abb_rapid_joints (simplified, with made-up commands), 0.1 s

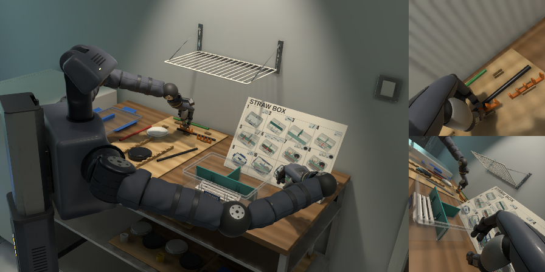R joints 70 37 -51 47 125 -82 -78, 657 -227 915, 9 49 -87, 14 86 50, 26, tips 15 26 124, 24 67 125, 6 67 125, -10 40 66, -22 39 59. L joints 106 61 -119 84 65 -52 62, 638 453 854, 3 2 -100, -90 -43 -3, 0, tips 15 -37 124, 17 -54 125, 7 -44 64, -10 -41 57, -21 -40 52. Torso joints 579. Base. Camera -247 -1222 1705, 46 78 -43, 87 -48 6
T_ROB_R: MoveAbsJ [70.5,37.0,-51.0,47.0,125.4,-82.1,-78.3], v10, fine, tool0;
T_ROB_R: g_MoveTo 26.1;
T_ROB_R: Set_thumb [14.6,26.2,124.3];
T_ROB_R: Set_index [23.6,67.1,125.4];
T_ROB_R: Set_middle [6.5,67.4,125.2];
T_ROB_R: Set_ring [-9.8,40.4,66.1];
T_ROB_R: Set_little [-21.7,39.4,59.5];
T_ROB_L: MoveAbsJ [106.0,60.8,-119.1,84.1,64.8,-52.2,61.6], v10, fine, tool0;
T_ROB_L: g_MoveTo 0.0;
T_ROB_L: Set_thumb [14.9,-37.4,124.0];
T_ROB_L: Set_index [16.7,-53.5,125.3];
T_ROB_L: Set_middle [6.8,-43.9,64.2];
T_ROB_L: Set_ring [-9.7,-41.2,57.2];
T_ROB_L: Set_little [-21.3,-40.2,51.9];
Set_torso [579.0];
Set_base [0.0,0.0,0.0];

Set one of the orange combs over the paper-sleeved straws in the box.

T_ROB_R: MoveAbsJ [70.4,37.0,-51.0,47.1,125.5,-82.0,-78.3], v20, fine, tool0;
T_ROB_R: g_MoveTo 26.4;
T_ROB_R: Set_thumb [14.8,26.0,124.3];
T_ROB_R: Set_index [24.1,67.7,125.7];
T_ROB_R: Set_middle [6.5,67.8,125.2];
T_ROB_R: Set_ring [-9.8,40.6,65.8];
T_ROB_R: Set_little [-21.5,39.4,59.5];
T_ROB_L: MoveAbsJ [109.7,64.1,-120.0,89.7,59.7,-49.9,61.6], v300, fine, tool0;
T_ROB_L: Set_thumb [16.1,-46.9,121.1];
T_ROB_L: Set_index [18.4,-42.9,121.3];
T_ROB_L: Set_middle [6.7,-44.3,63.0];
T_ROB_L: Set_ring [-10.2,-41.7,56.6];
T_ROB_L: Set_little [-21.1,-40.7,51.8];
